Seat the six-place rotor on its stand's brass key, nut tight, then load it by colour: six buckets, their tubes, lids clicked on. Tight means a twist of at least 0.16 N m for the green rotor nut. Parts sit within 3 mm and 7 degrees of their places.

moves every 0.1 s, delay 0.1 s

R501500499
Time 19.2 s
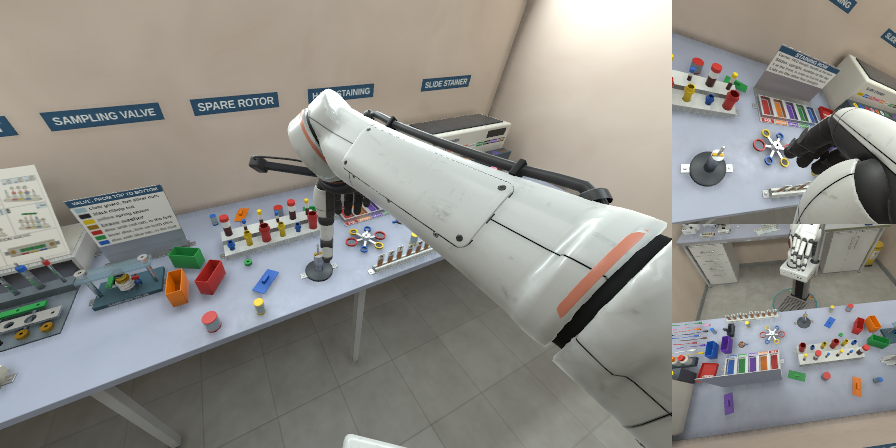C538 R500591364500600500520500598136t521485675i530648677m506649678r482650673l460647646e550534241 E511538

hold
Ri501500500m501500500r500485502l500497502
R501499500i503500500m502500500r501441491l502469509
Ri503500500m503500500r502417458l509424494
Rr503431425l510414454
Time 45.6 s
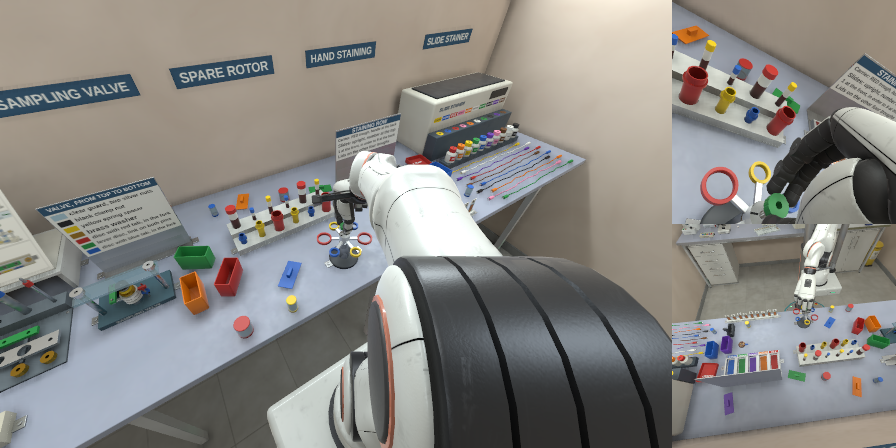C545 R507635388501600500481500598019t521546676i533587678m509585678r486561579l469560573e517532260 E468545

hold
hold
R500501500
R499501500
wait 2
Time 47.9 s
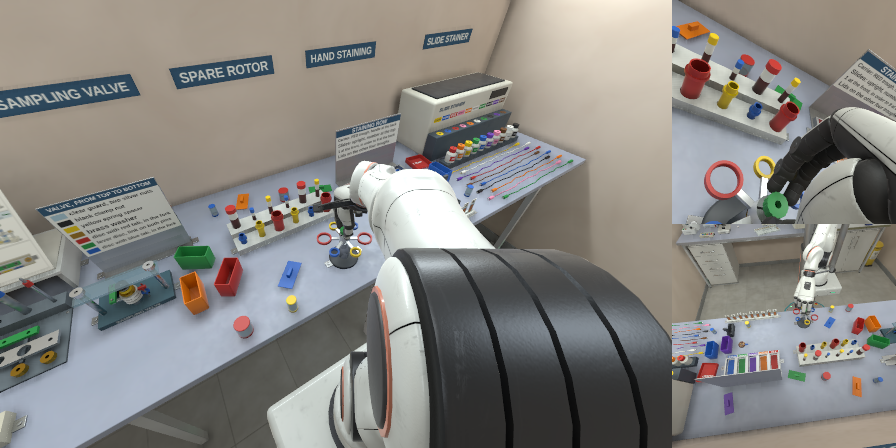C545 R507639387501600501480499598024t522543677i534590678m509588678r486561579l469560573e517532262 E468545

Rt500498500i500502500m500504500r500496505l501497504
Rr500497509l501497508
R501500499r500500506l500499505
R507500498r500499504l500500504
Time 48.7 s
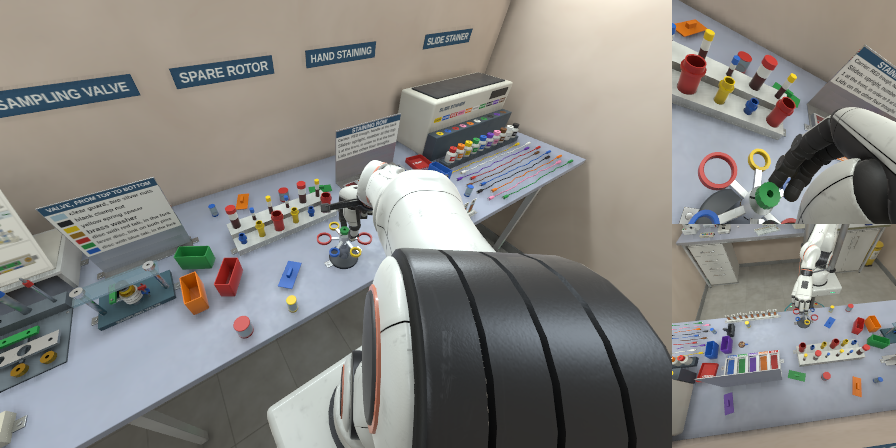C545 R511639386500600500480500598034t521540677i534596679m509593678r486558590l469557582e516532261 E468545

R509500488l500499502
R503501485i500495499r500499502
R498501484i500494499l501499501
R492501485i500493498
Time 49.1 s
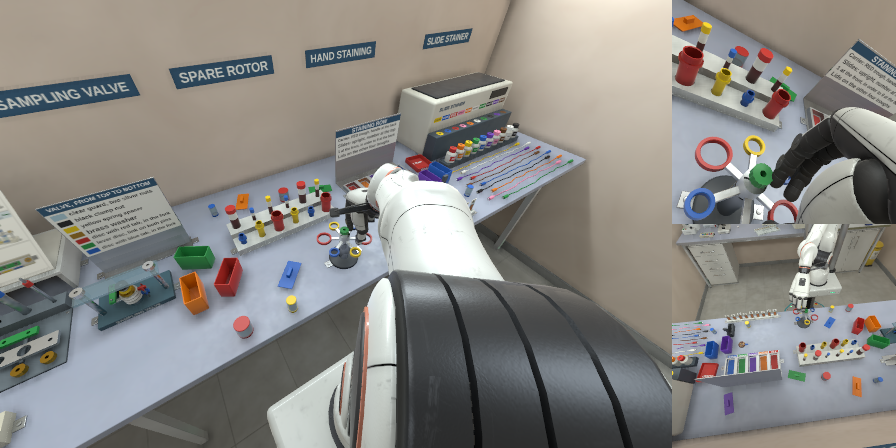C545 R516639382500600501481499598034t521540677i534597679m509593678r486558593l469556584e515533257 E468545

R486500488
R481500492i502496499
R481500497i502503501
R483502498i502507502
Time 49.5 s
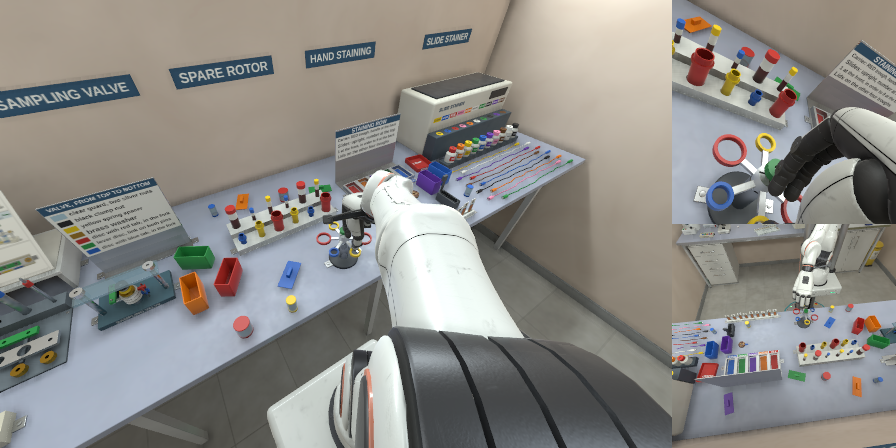C544 R512639378500600501481499598028t521540677i532585675m509593678r486557594l470555585e515535251 E468545

R482502496i502509503
R480503498i501509503m501506502
R481504502i500503501m502511504
R485504508m502514505
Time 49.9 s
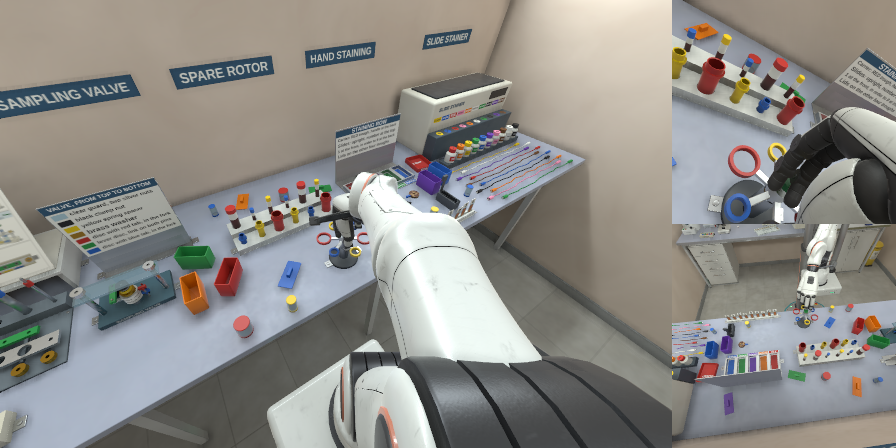C544 R505638377500600501481499598027t521540677i535593678m508584674r486557594l470555585e518535249 E468545

R489504513m501516506
R495504516m501519507
R502504517i499500500m501521508
R509504517m501525510
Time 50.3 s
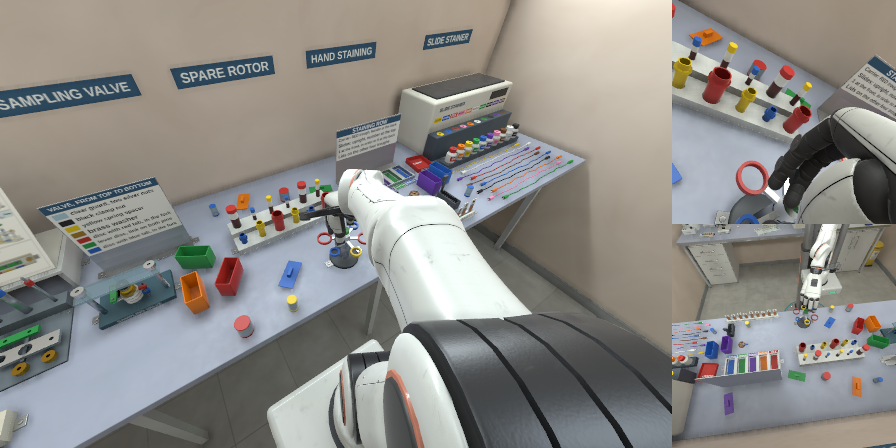C544 R501638380500600500481500598026t521540677i534594678m509581672r486557594l470555585e519534254 E468545

R516505515m500529511
R522507509m500526509
R517502503m499498499
R514499502m499487496
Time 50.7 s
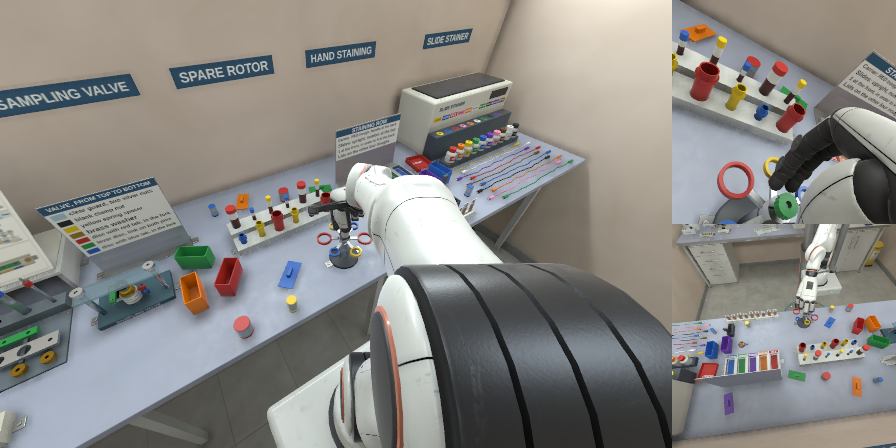C545 R505640385500600500480500598040t522540677i533594678m510609683r486557594l470555585e518532259 E468545

R514500504m499485496
R515500502i500496499
R515500497
R513500492i500495498m500499499
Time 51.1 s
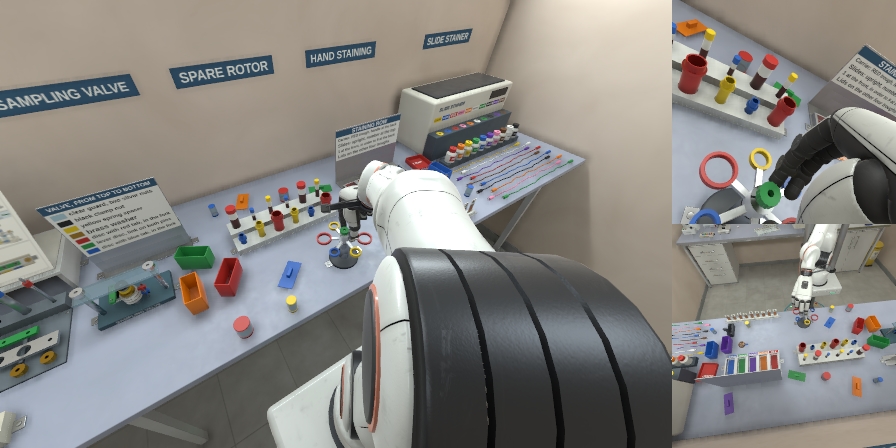C545 R511640386499600500480500598034t522540677i534596679m509595679r486557594l470555585e516532261 E468545

R509500488
R503500485i499494499
R498500484
R491500485i500493499
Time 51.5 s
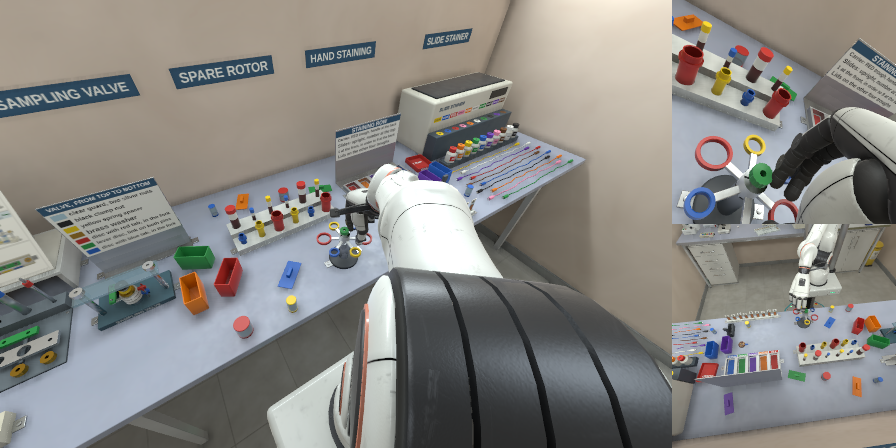C545 R516640382500600501481499598033t522540677i533596678m509593678r486557594l470555585e515533257 E468545

R486500488
R482500493i502500500
R482500498i502505501
R483501498i502508502
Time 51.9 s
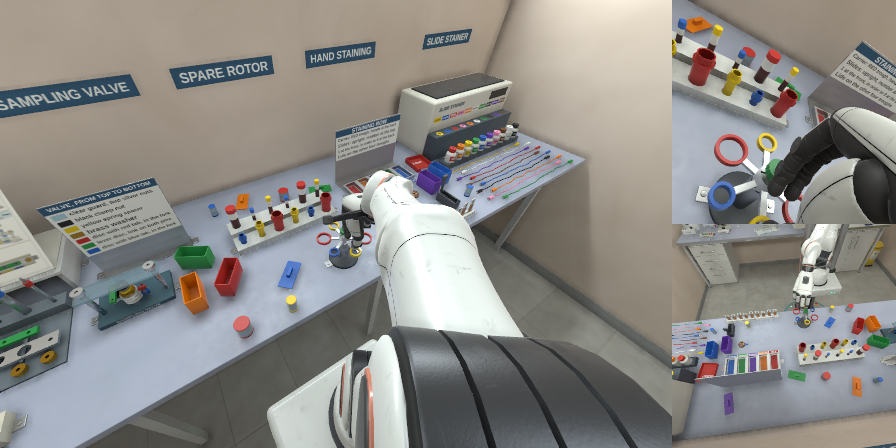C544 R512639378500600501481499598028t522540677i533585676m509593678r486557594l470555585e515535251 E468545

R483501496i502510503
R481503498i501509502m501506503
R481504503i500503500m502509504
R485504508i499500500m502513506
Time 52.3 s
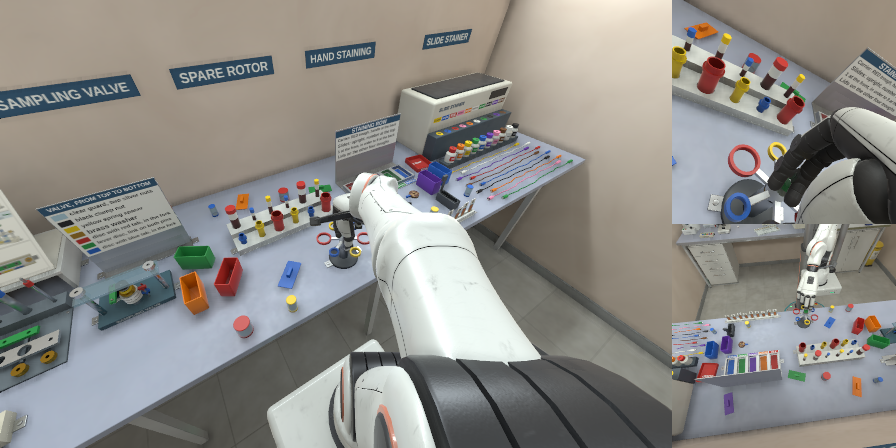C544 R505639377500600501481499598028t522540677i535594678m508584674r486557594l470555585e518535249 E468545

R489504512m502516507
R494504516m501519507
R501504517i500499500m501522508
R508504517m501527510
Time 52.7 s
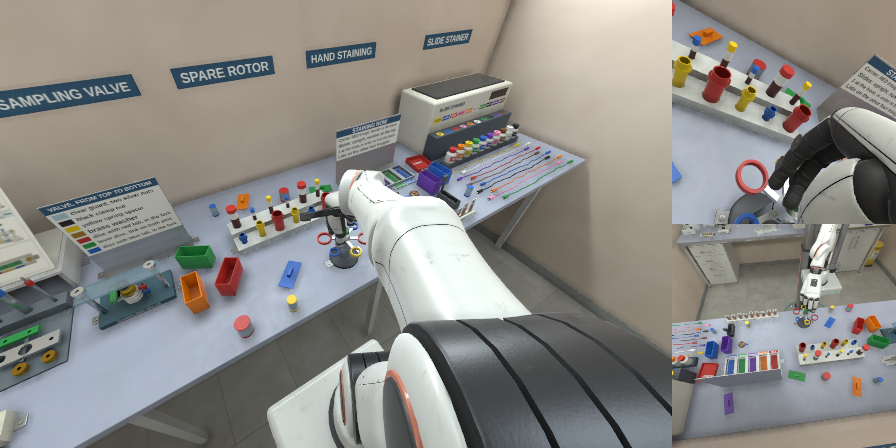C544 R501639380500600501481500598026t522540677i534594678m509580673r486557594l470555585e519534255 E468545

R515504516m501532511
R521506512m501534511
R526508507m498528509
R517502503m498494499
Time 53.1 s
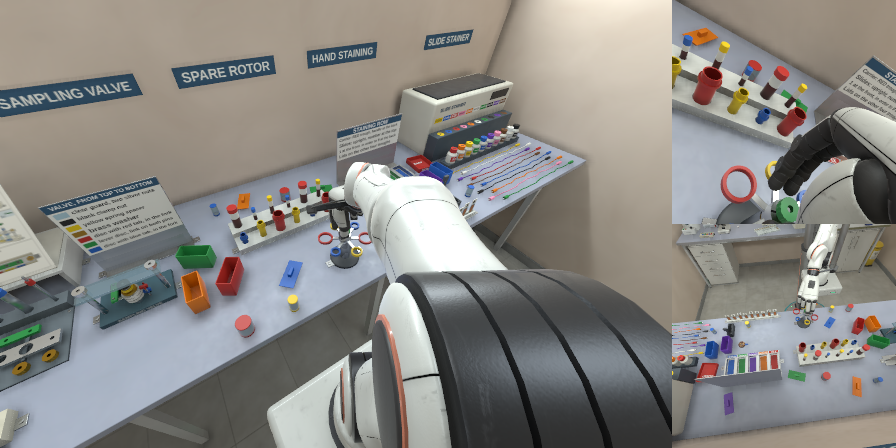C544 R505639385500600500480500598039t522540677i534593678m511607682r486557594l470555584e518533260 E468545

R514499503m499483496
R515500501m500483495
R515500498i499496499m500491497
R513499492i499495499
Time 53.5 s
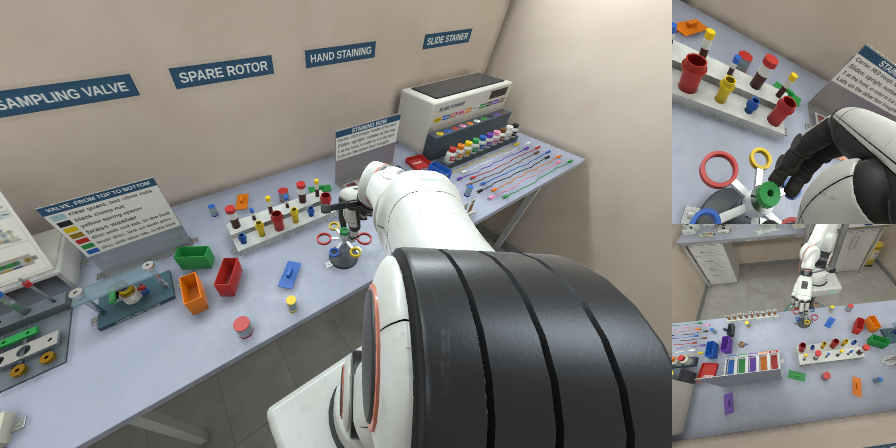C545 R511640386499600500480500598036t522540677i534597679m509597679r486557594l470555584e516532261 E468545

R509499488i499494498
R503500485
R498501484i499494498
R492500486i500496499
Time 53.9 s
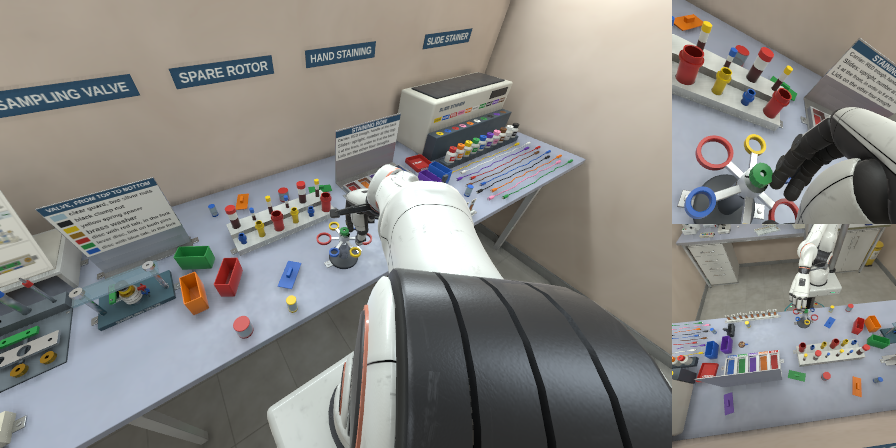C545 R516640382500600501481499598032t522540677i533594678m509594678r486557594l470555584e515533257 E468545

R486500489
R482500494i502501501
R482500498i502505502
R483501498i502507503
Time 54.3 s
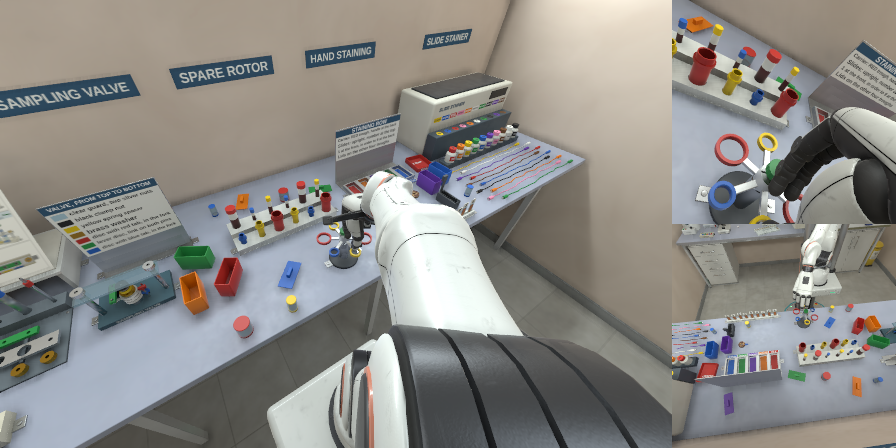C544 R512640378500600501481499598028t522540677i532585676m509594678r486557594l470555584e515535252 E468545

R483501497i502509503
R481502499i502509502m501507502
R481504502i500503500m502510504
R484504508i499500499m502513505
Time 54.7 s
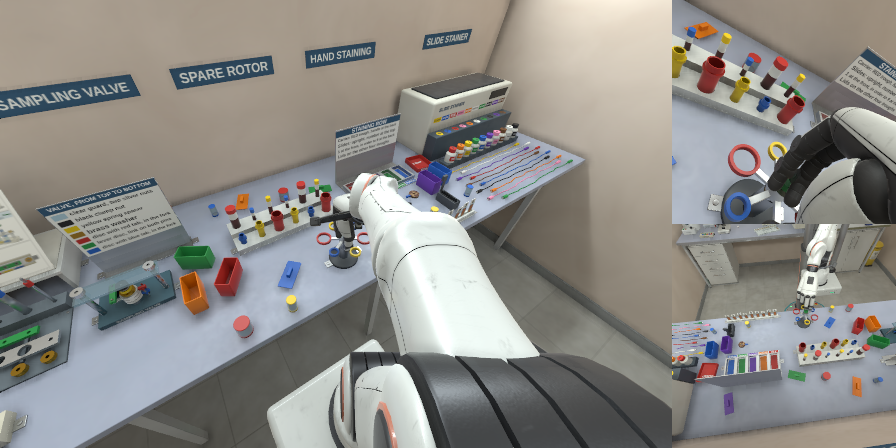C544 R505639377500600501481499598028t522540677i534594679m508584674r486557594l470555584e518535250 E468545

R488504513m502516506
R495504516m501518507
R501504517m501521508
R509503517m501525509
